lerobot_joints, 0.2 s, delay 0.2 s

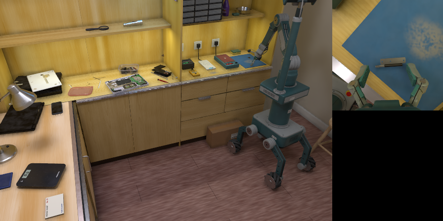R joints 19 39 113 53 22 74, 520 -113 22, 32 20 -93, 61 -79 4, 64. Base. Camera -1273 1766 1141, 74 -38 -56, -47 -88 -2
{"j1.pos": 19.3, "j2.pos": 39.1, "j3.pos": 112.9, "j4.pos": 53.1, "j5.pos": 21.6, "j6.pos": 73.9, "grip.pos": 92, "forward.pos": 0.0, "left.pos": 0.0, "turn_left.pos": 0.0}

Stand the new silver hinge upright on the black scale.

{"j1.pos": 19.3, "j2.pos": 40.2, "j3.pos": 112.2, "j4.pos": 53.8, "j5.pos": 21.5, "j6.pos": 72.6, "grip.pos": 92, "forward.pos": 0.0, "left.pos": -0.1, "turn_left.pos": 0.0}
